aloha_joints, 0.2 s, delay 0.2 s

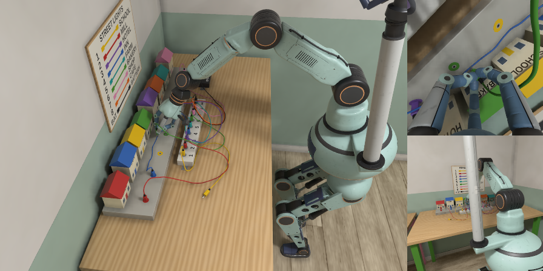R joints -1 41 83 43 20 -60, 671 71 828, 48 25 -84, 78 33 54, 1, tips 0 -3 141, 11 2 144, -10 3 144. Torso joints 211. Base. Camera 331 1077 1790, 11 -71 -69, -99 -13 -2
[-0.017, 0.722, 1.457, 0.748, 0.354, -1.052, 0.00, 0.000, -0.003, 0.141, 0.011, 0.002, 0.144, -0.010, 0.003, 0.144, 0.211, 0.000, 0.000, 0.000]

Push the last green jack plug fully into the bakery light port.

[0.005, 0.701, 1.502, 0.858, 0.390, -1.246, 0.23, 0.000, 0.017, 0.126, -0.024, -0.014, 0.113, 0.024, -0.014, 0.112, 0.211, 0.000, 0.000, 0.000]
